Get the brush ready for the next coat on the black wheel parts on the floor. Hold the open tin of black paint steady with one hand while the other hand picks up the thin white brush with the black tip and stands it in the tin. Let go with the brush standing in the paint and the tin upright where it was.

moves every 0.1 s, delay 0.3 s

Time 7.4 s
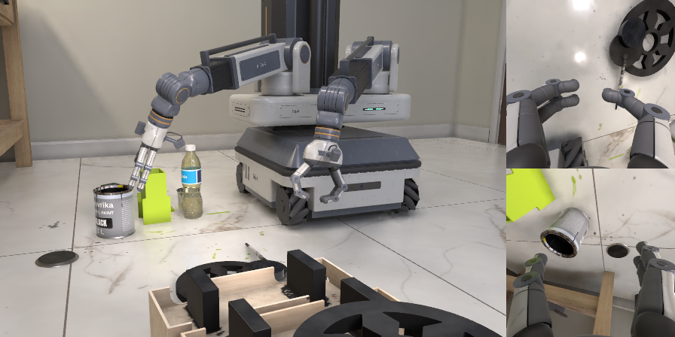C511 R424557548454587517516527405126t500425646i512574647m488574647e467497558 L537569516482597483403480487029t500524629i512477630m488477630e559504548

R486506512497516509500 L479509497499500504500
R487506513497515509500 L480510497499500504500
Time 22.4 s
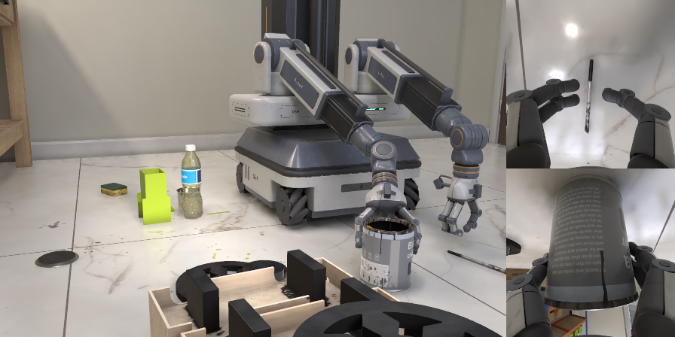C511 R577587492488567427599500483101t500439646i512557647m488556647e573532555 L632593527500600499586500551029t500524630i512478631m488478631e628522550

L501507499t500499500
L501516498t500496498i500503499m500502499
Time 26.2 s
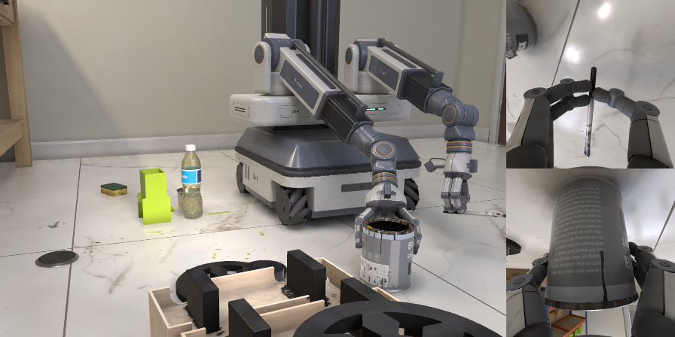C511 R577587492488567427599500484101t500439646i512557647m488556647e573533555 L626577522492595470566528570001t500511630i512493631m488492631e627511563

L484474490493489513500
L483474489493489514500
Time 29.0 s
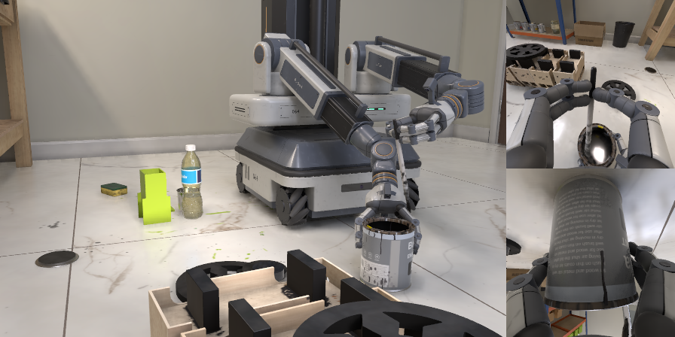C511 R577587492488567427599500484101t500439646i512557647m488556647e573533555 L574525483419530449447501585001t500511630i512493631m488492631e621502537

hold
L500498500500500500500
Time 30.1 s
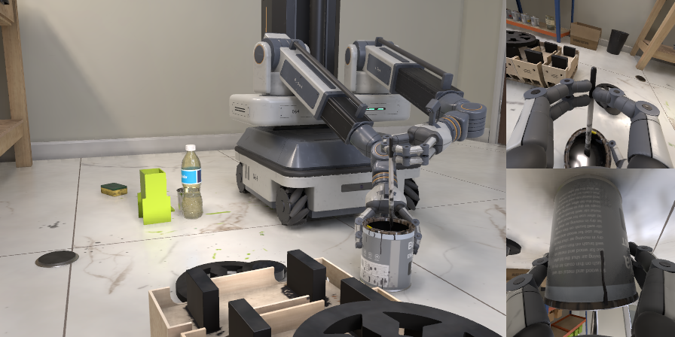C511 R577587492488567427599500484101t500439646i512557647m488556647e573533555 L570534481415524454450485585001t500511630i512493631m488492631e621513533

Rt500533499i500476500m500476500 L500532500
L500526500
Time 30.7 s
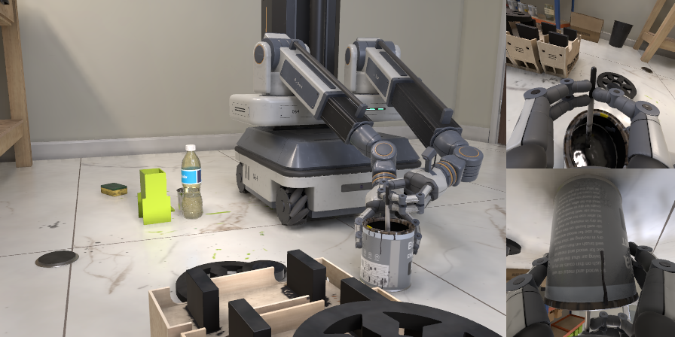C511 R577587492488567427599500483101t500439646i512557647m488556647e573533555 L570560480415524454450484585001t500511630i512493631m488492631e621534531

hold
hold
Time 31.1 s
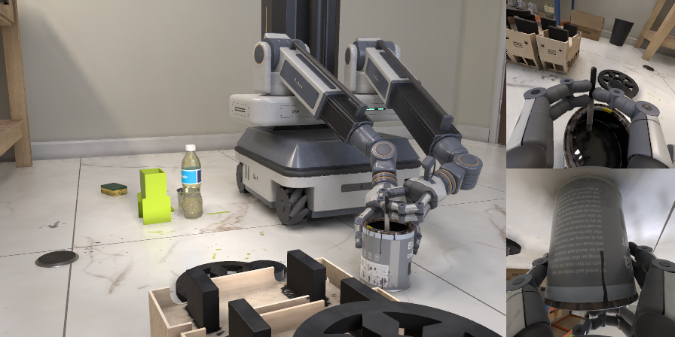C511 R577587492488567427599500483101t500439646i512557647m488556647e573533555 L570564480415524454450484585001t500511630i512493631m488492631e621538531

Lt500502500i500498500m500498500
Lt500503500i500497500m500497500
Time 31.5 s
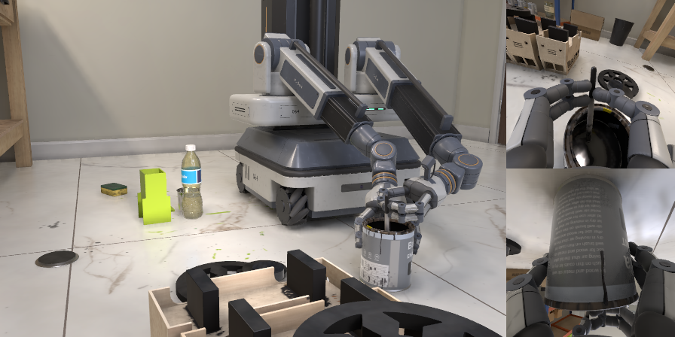C511 R577587492488567427599500483101t500439646i512557647m488556647e573533555 L570564480415524454450484585002t500511630i512493631m488492631e621538531

Lt500510500i500487500m500487500
Lt500507499
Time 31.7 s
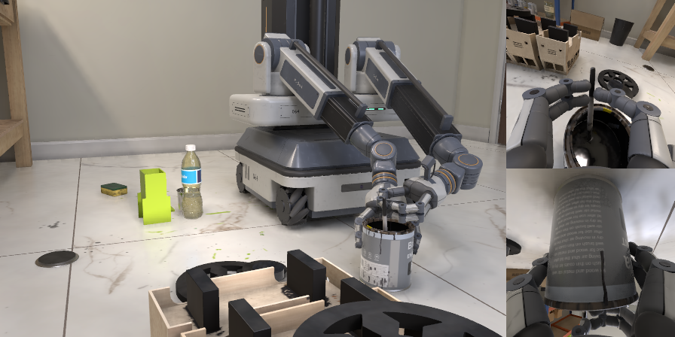C511 R577587492488567427599500483101t500439646i512557647m488556647e573533555 L570564480415524454450484585005t500513630i512491631m488491631e621538531

hold
hold
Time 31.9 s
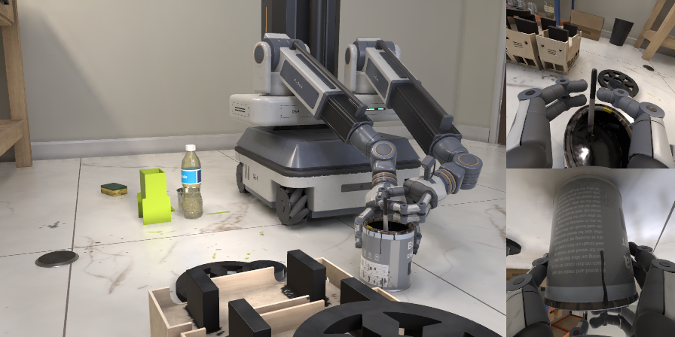C511 R577587492488567427599500483101t500439646i512557647m488556647e573533555 L570564480415524454450484585016t500519631i512485631m488485631e621538531

hold
hold
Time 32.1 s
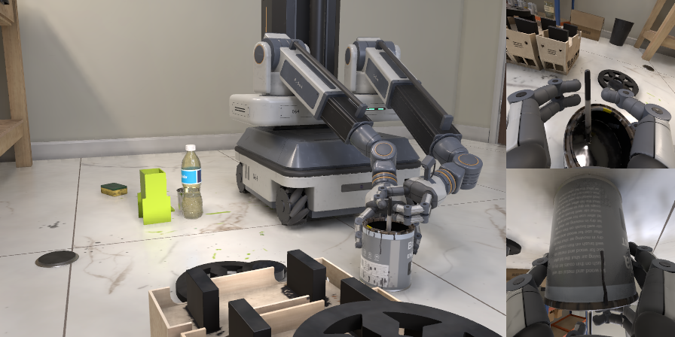C511 R577587492488567427599500483101t500439646i512557647m488556647e573533555 L570564480415524454450484585026t500523630i512480631m488479631e621538531

L506496503
L517490509
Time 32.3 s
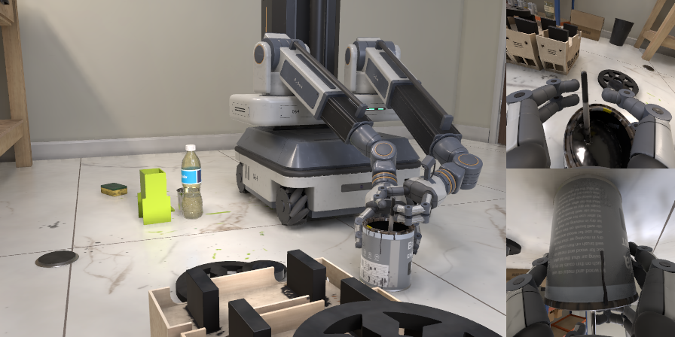C511 R577587492488567427599500483101t500439646i512557647m488556647e573533555 L570564480415524454450484585029t500524629i512478631m488477631e621538531

L528482513
L537474516
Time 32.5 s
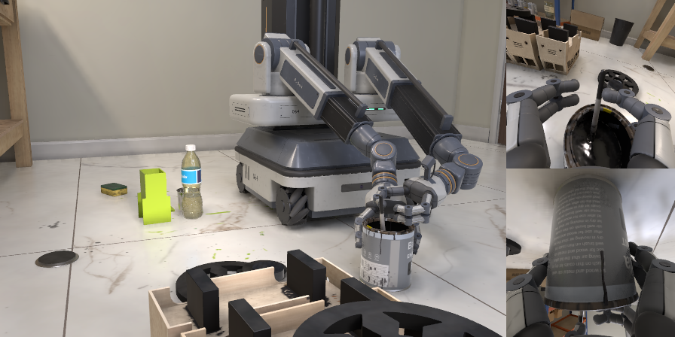C511 R577587492488567427599500483101t500439646i512557647m488556647e573533555 L570563480415524454450484585029t500524629i512478631m488477631e621538531

L541469516
L541465514
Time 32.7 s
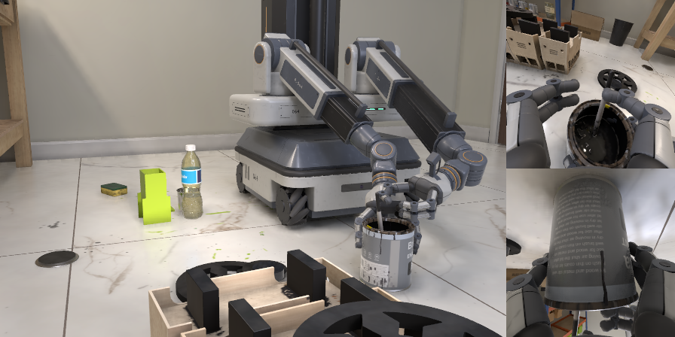C511 R577587492488567427599500483101t500439646i512557647m488556647e573533555 L573562482415524454450484585029t500524629i512478631m488477631e623537532

L536466509
L527473506
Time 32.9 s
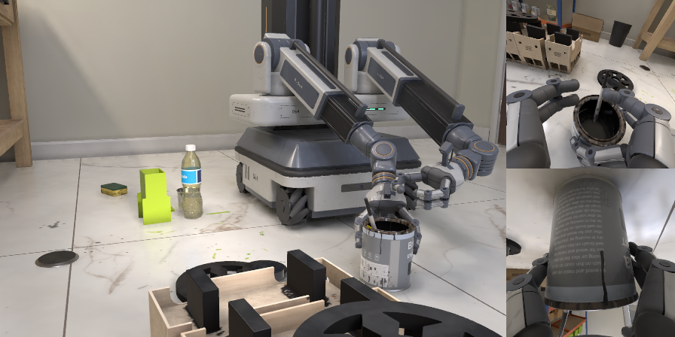C511 R577587492488567427599500483101t500439646i512557647m488556647e573533555 L583555486415524454449484585029t500524629i512478631m488477631e630532536

L516482503
L507491501
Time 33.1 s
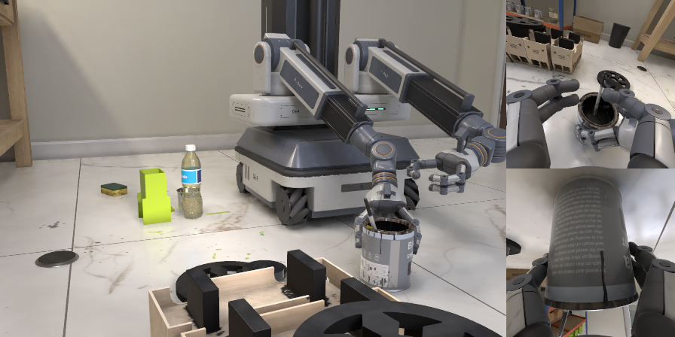C511 R577587492488567427599500483101t500439646i512557647m488556647e573533555 L592548489415524454449484585029t500524629i512478631m488477631e637526539

hold
hold
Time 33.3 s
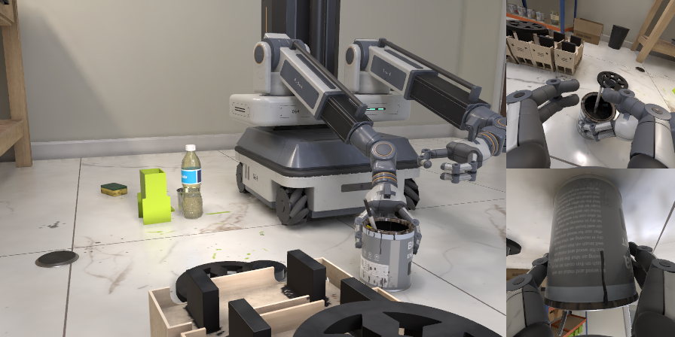C511 R577587492488567427599500483101t500439646i512557647m488556647e573533555 L597543490415524454450484585029t500524629i512478631m488477631e643521540

R500493501
R498487501
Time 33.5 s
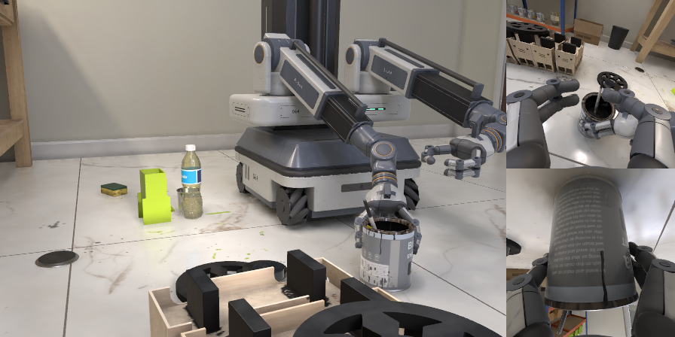C511 R577587492488567427599500483101t500439646i512557647m488556647e573533555 L598542490415524454450484585029t500524629i512478631m488477631e644519541

R493478500
R486472500
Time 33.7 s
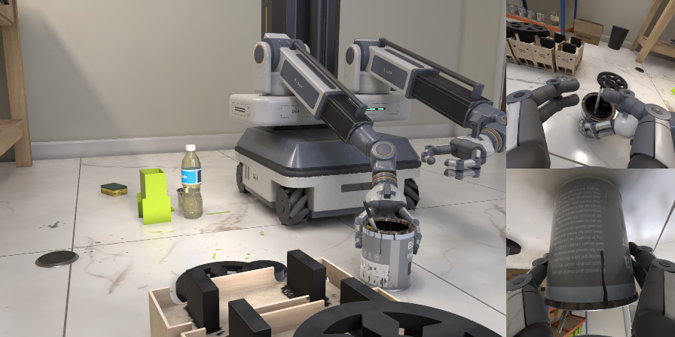C511 R577587492488567427599500484101t500439646i512557647m488556647e573533555 L598542490415524454450484585029t500524629i512478631m488477631e644519541

R476471500499502500500
R466473501499503500500
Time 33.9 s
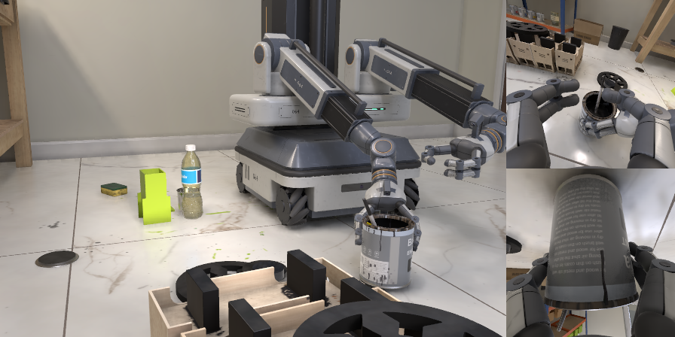C511 R577584493488567427599500484101t500439646i512557647m488557647e573531555 L598542490415524454450484585029t500524629i512478631m488477631e644519541

R460477503500506500500
R457482505500509501500
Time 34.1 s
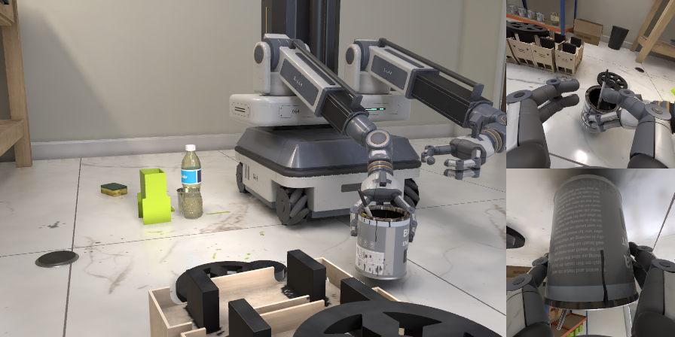C511 R573578492488567427599500483101t500439646i512557647m488557647e570526556 L598542490415524454450484585029t500524629i512478631m488477631e644519541

R457486506500511501500
R456488507499513500500
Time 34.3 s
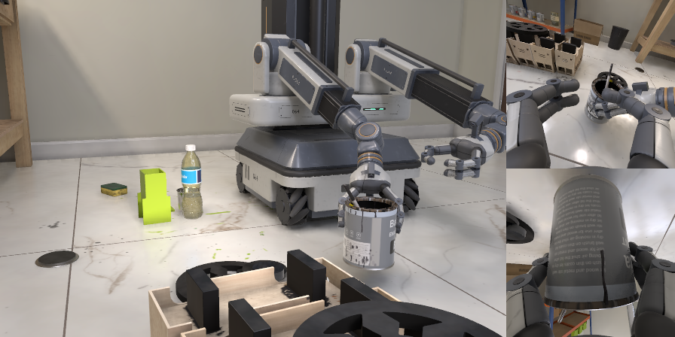C511 R565573493486567427598500480101t500439646i512557647m488557647e565522557 L598542490415524454450484585029t500524629i512478631m488477631e644519541

R456489508499514500500
R456491510500515501500
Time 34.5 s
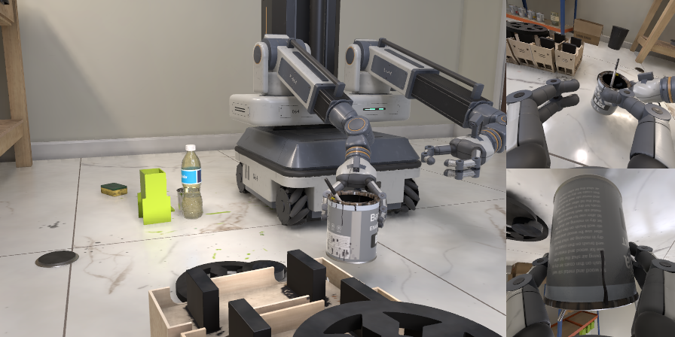C511 R555571494480567429596500473101t500439646i512557647m488557647e559519557 L598542490415524454450484585029t500524629i512478631m488477631e644519541

R457492511500516501500
R457493511500516500500
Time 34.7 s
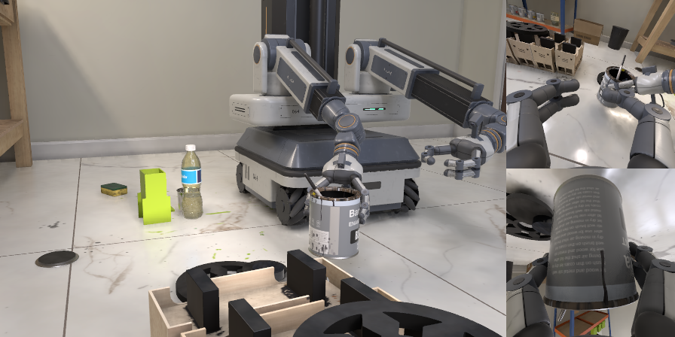C511 R546569495473567431593500464101t500439646i512557647m488557647e555517558 L598542490415524454450484585029t500524629i512478631m488477631e644519541

R456494512499516500500
R456494513499516500500
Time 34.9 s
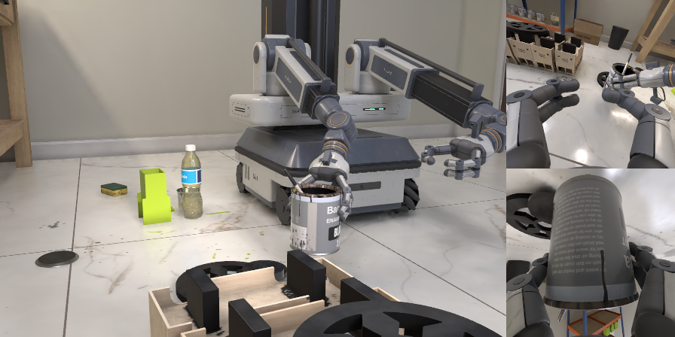C511 R536568497465567434589500454101t500439646i512557647m488557647e550516559 L598542490415524454450484585029t500524629i512478631m488477631e644519541

R457495514500516501500
R458495514500517501500
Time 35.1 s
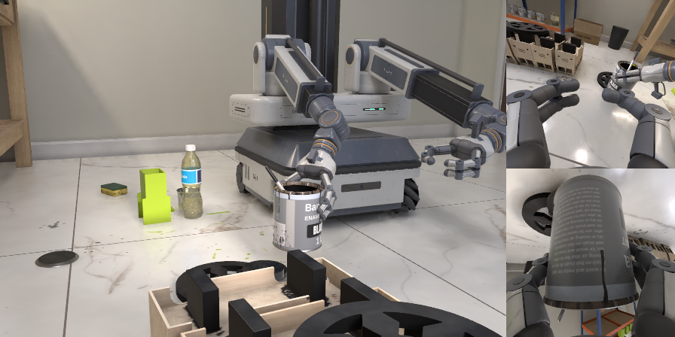C511 R529567499460567438584500446101t500439646i512557647m488557647e546515558 L598542490415524454450484585029t500524629i512478631m488477631e644519541

R458495515500517500500
R458495516500517500500
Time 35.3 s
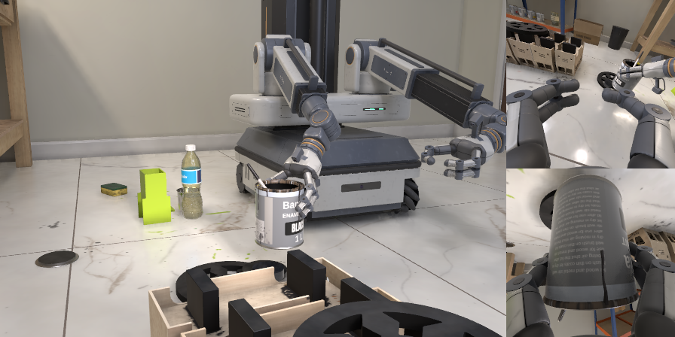C511 R519567501453567443577499436101t500439646i512557647m488557647e542514559 L598542490415524454450484585029t500524629i512478631m488477631e644519541

R458496517500517501500
R459496517500517501500
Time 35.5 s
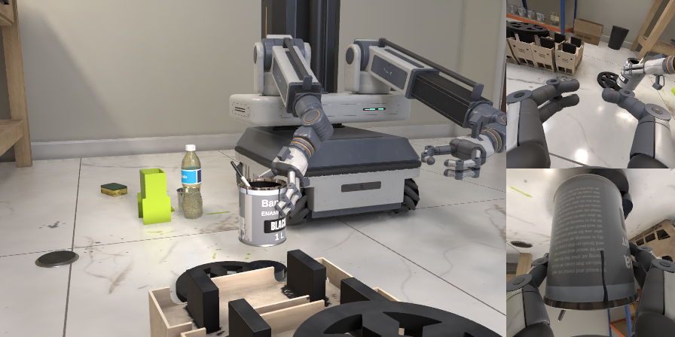C511 R509566504446567449568500427101t500439646i512557647m488557647e538514558 L598542490415524454450484585029t500524629i512478631m488477631e644519541

R459497517500517500500
R459497518500517500500
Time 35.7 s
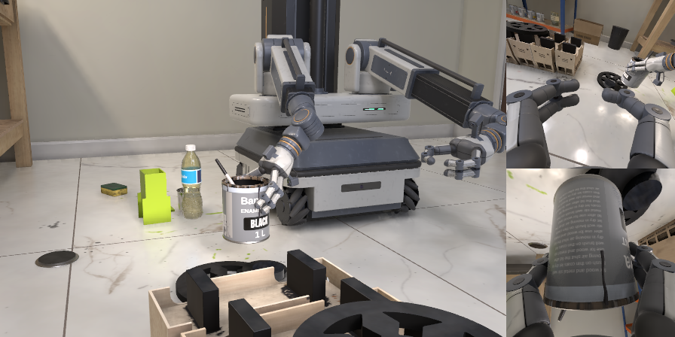C511 R497566509439567458556500417101t500439646i512557647m488557647e533514557 L598542490415524454450484585029t500524629i512478631m488477631e644519541

R459497519500517501500
R460496520500517501500
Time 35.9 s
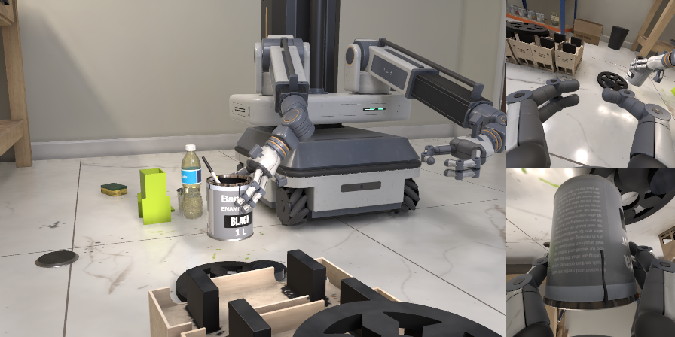C511 R488566512434567466545500411101t500439646i512557647m488557647e529514556 L598542490415524454450484585029t500524629i512478631m488477631e644519541

R460497520500517500500
R460497520500517500500
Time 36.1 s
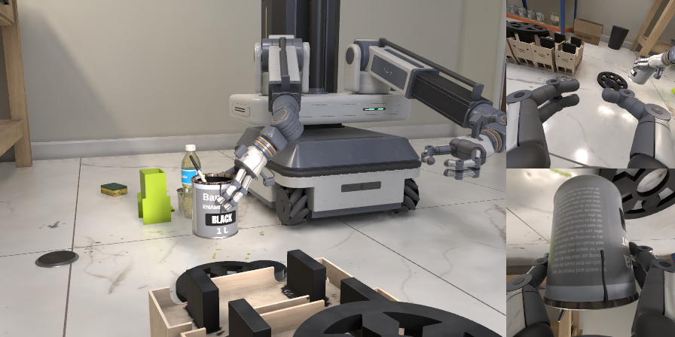C511 R478566517430567475533500406101t500439646i512557647m488557647e523514555 L598542490415524454450484585029t500524629i512478631m488477631e644519541

R460497521500517501500
R461498523500517501500
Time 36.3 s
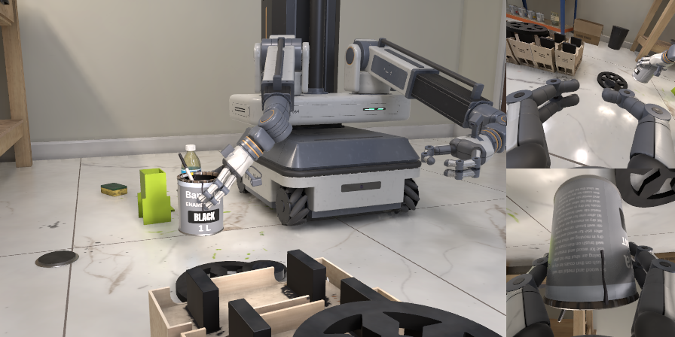C511 R469566521427567484521500402101t500439646i512557647m488557647e518514554 L598542490415524454450484585029t500524629i512478631m488477631e644519541

R462499523500516501500
R462499523500516500500
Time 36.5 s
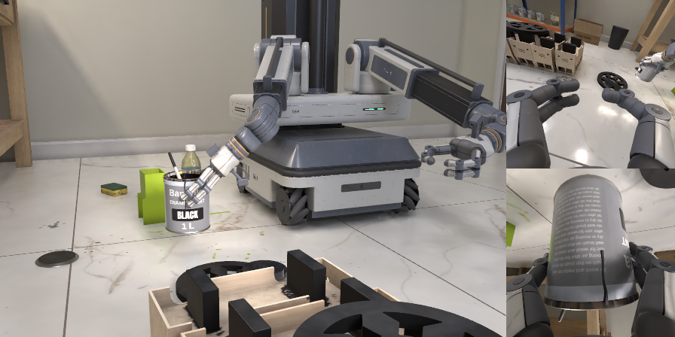C511 R460566526426567494508500400101t500439646i512557647m488557647e511514552 L598542490415524454450484585029t500524629i512478631m488477631e644519541

R462499524500516500500
R462499525500516501500
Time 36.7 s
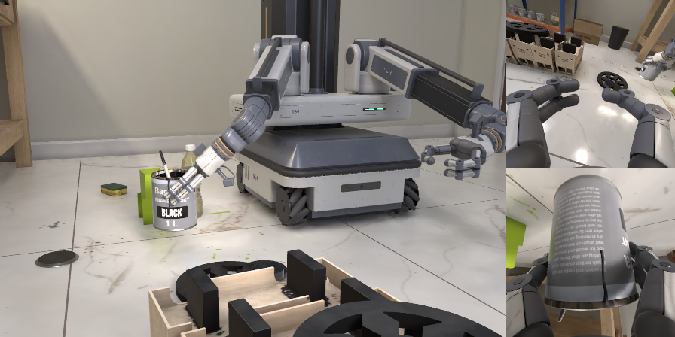C511 R452566531426567503496500400101t500439646i512557647m488557647e504515551 L598542490415524454450484585029t500524629i512478631m488477631e644519541

R463500526500516501500
R463501526500515500500
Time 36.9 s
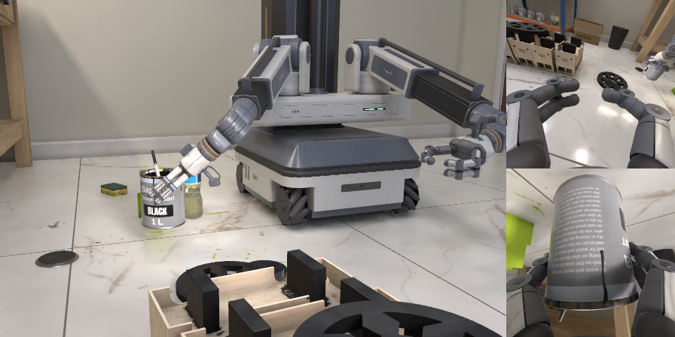C511 R443567536427567512484500401101t500439646i512557647m488557647e497515550 L598542490415524454450484585029t500524629i512478631m488477631e644519541

R464502527500514500500
R465502528500514501500
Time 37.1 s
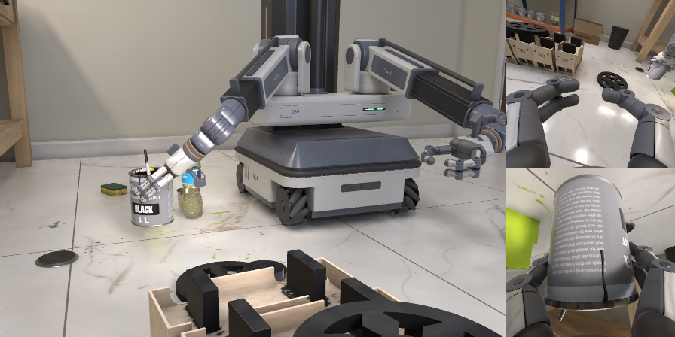C511 R435567542429567521472500404101t500439646i512557647m488557647e489516550 L598542490415524454450484585029t500524629i512478631m488477631e644519541

R466504529500513501500
R467506529500512500500
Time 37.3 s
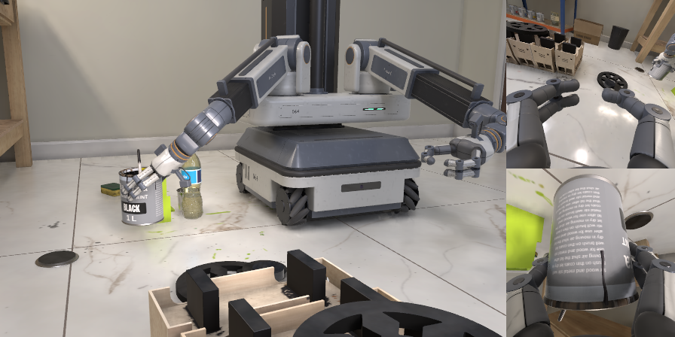C511 R429568546431567527464500407101t500439646i512557647m488557647e481517550 L598542490415524454450484585029t500524629i512478631m488477631e644519541

R469510529500509500500
R471514529500507501500
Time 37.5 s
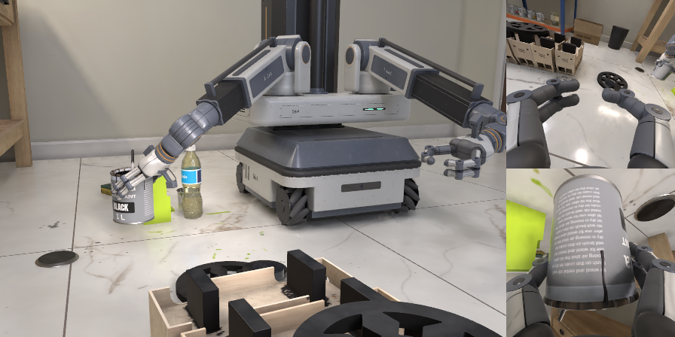C511 R419570554435567536452500412101t500439646i512557647m488557647e473518551 L598542490415524454450484585029t500524629i512478631m488477631e644519541

R477517526500504501500
R483519520
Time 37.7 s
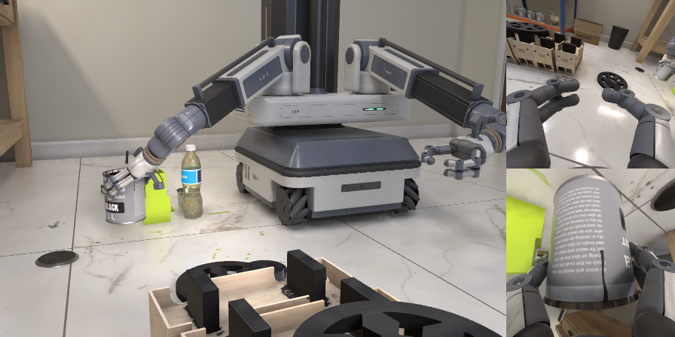C511 R412572560439567541444500417101t500439646i512557647m488557647e465520553 L598542490415524454450484585029t500524629i512478631m488477631e644519541

R491518512
R495516506
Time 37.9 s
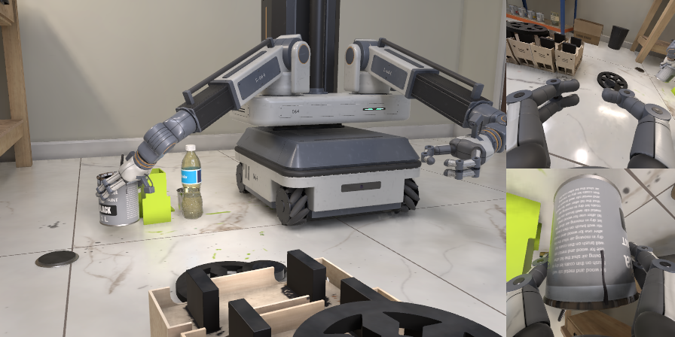C511 R405576567440567544441500419101t500439646i512557647m488557647e458524556 L598542490415524454450484585029t500524629i512478631m488477631e644519541

R498511503
R500506501
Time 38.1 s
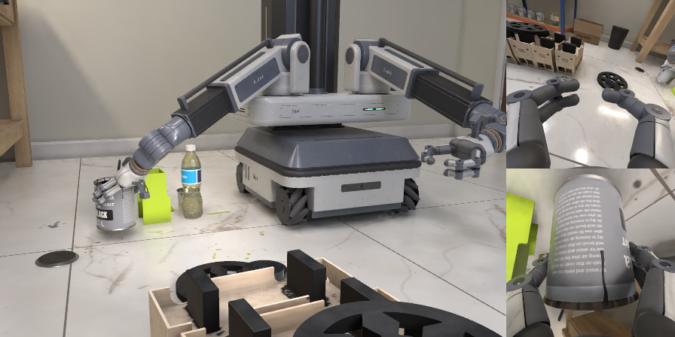C511 R402581571440567544440500420101t500439646i512557647m488557647e454528560 L598542490415524454450484585029t500524629i512478631m488477631e644519541

hold
hold
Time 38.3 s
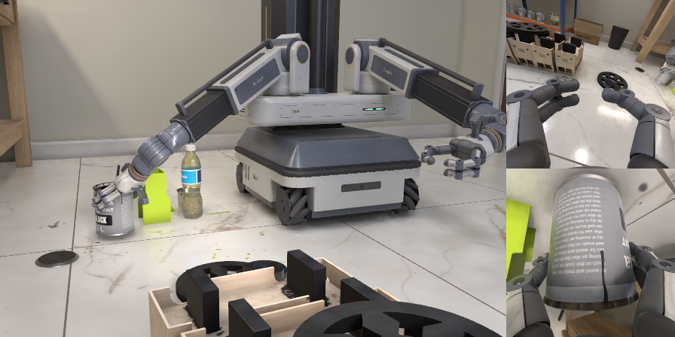C511 R401585572440567544441500420101t500439646i512557647m488557647e453531561 L598542490415524454450484585029t500524629i512478631m488477631e644519541

hold
R500499500t500532500
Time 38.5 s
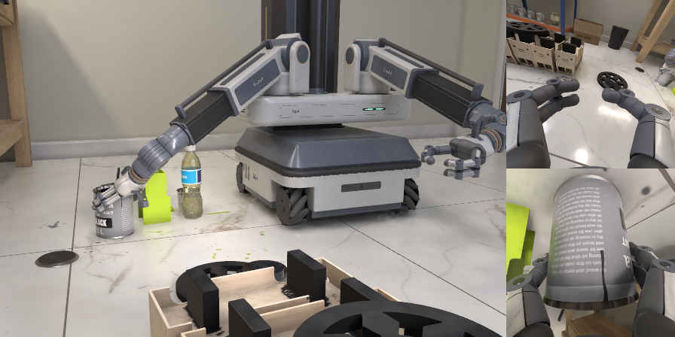C511 R401587572440567544441500420101t500439646i512557647m488557647e453533561 L598542490415524454450484585029t500524629i512478631m488477631e644519541

Rt500522503i500485502m500485502
Rt500501504i500503503m500504503
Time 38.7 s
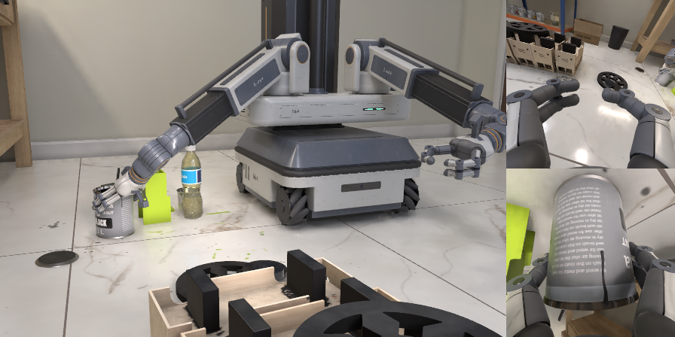C511 R401587572440567544441500420101t500439646i512557647m488557647e453533561 L598542490415524454450484585029t500524629i512478631m488477631e644519541

Rt500489501i500511501m500515500
Rt500488499i500511500
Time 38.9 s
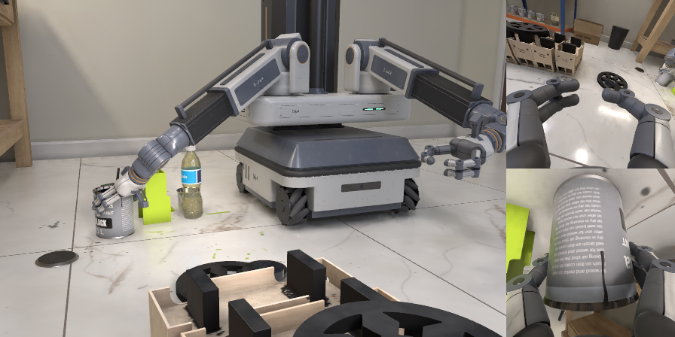C511 R401587572440567544441500420101t500439646i512557647m488557647e453534561 L598542490415524454450484585029t500524629i512478631m488477631e644519541

Rt500486497i500515498m500514498
Rt500493498i500509498m500506498
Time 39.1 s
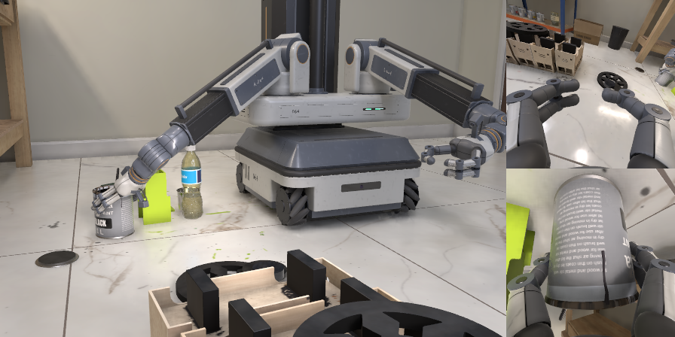C511 R401587572440567544441500420105t500438648i512560648m488560648e453533561 L598542490415524454450484585029t500524629i512478631m488477631e644519541

Rt500497499m500502499
R501497500
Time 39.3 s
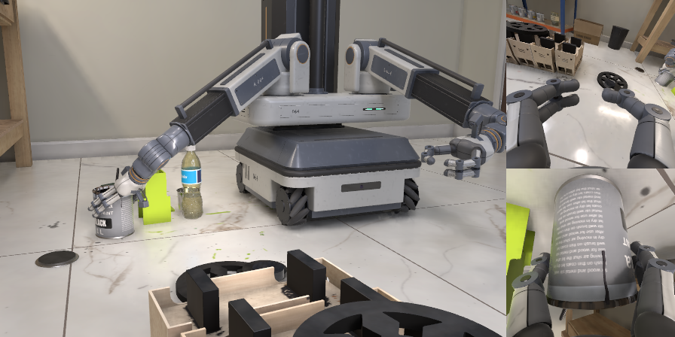C511 R401587572440567544441500420119t500431647i512566648m488568648e453534561 L598542490415524454450484585029t500524629i512478631m488477631e644519541

R507490496
R513481490
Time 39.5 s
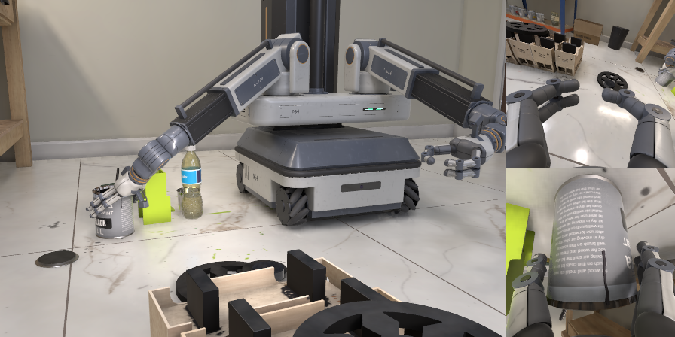C511 R401587572440567544441500420126t500424645i512574647m488574647e453534561 L598542490415524454450484585029t500524629i512478631m488477631e644519541

R519471486i500499500
R522464483
